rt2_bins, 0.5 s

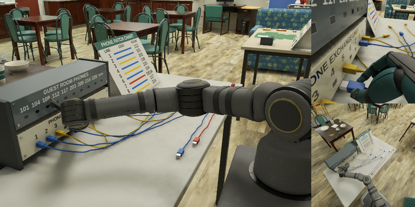R 690 -75 876, 66 -10 -75, -15 -99 0, 4, tips 12 28 104, 14 52 105, 6 38 53. Base. Camera 114 560 1312, 38 -84 -39, -91 -41 0

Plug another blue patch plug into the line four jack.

0 140 128 128 129 128 128 255 128 128 129 128 128 128 128 128 128 128 128 128
